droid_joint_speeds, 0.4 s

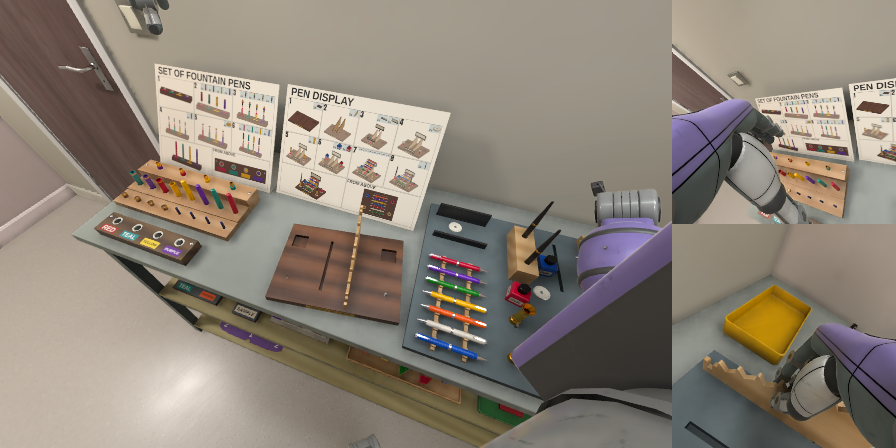R joints 8 33 48 80 -9 -86 79, 189 -707 65, 12 -9 -99, -57 -82 0, 0, tips 16 39 124, 23 55 125, 4 54 125, -13 52 122. L joints 109 11 -53 71 50 -105 45, 574 32 504, 0 0 -100, -100 0 0, 96, tips 15 12 123, 21 -106 124, 4 -106 125, -13 -107 122. Torso joints 519. Base. Head -21 50. Camera 100 -28 590, 60 -23 -77, -36 -93 0

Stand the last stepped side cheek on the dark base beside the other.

[0.00, 0.05, 0.05, 0.15, 0.03, -0.17, -0.08, 1.00, 0.001, 0.012, -0.010, -0.002, -0.012, -0.007, 0.001, -0.008, -0.003, 0.002, -0.010, -0.006, 0.00, 0.00, 0.00, 0.00, 0.00, 0.00, 0.00, 0.00, 0.000, 0.000, 0.000, 0.000, 0.000, 0.000, 0.000, 0.000, 0.000, 0.000, 0.000, 0.000, 0.000, 0.000, 0.000, 0.000, 0.00, 0.00]
